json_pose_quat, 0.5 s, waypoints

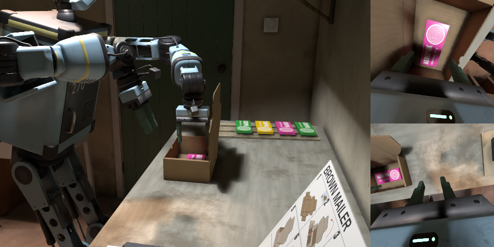R 438 -291 238, 40 0 -92, 2 -100 1, 40. L 508 -11 105, 2 3 -100, -100 -3 -2, 88. Base. Camera 741 -1236 556, -20 93 -30, 98 21 0
{"right": {"position": [0.438, -0.291, 0.238], "rotation": [0.004, 0.979, 0.012, 0.205], "gripper": 0.040}, "left": {"position": [0.508, -0.011, 0.105], "rotation": [0.018, -0.719, 0.695, 0.001], "gripper": 0.088}, "base": [0.000, 0.000, 0.000]}

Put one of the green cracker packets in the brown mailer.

{"right": {"position": [0.438, -0.291, 0.239], "rotation": [0.005, 0.978, 0.011, 0.206]}, "left": {"position": [0.481, 0.036, 0.239], "rotation": [0.018, -0.721, 0.693, 0.002]}}
